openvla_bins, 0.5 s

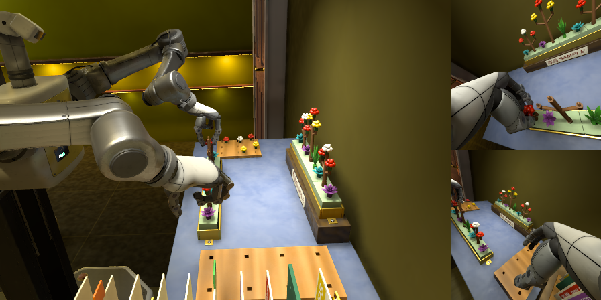R -55 102 633, -2 72 70, 91 -28 31, 69, tips 12 9 134, 26 93 136, 7 93 135, -11 43 71. L -53 -32 1096, 4 90 44, -87 25 -43, 19, tips 14 -26 134, 26 -61 136, 7 -61 136, -11 -45 64. Base. Camera 586, -5 -91 -42

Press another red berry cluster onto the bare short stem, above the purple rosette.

128 128 128 128 128 128 169 128 128 128 128 128 128 128 128 128 128 128 128 127 132 129 128 128 128 11 128 128 128 128 128 128 128 128 128 128 128 128 128 128 128
